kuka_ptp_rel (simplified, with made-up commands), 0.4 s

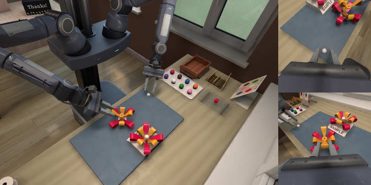R joints 72 61 55 110 -33 12 116, 507 -249 91, 57 57 -59, 71 -71 0, 26. L joints 4 57 13 104 52 2 67, 512 11 58, 30 -52 -80, -87 -50 0, 35. Torso joints 532. Base. Camera 890 -520 738, -44 51 -74, 71 70 7

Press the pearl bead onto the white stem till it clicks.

R: PTP_REL {A1 -0.65, A2 2.59, A3 -2.03, A4 -0.90, A5 -0.72, A6 -1.50, A7 -1.54}
R: GRIP(22.7)
L: PTP_REL {A1 1.44, A2 3.67, A3 1.76, A4 -2.08, A5 -0.81, A6 -1.89, A7 -0.99}
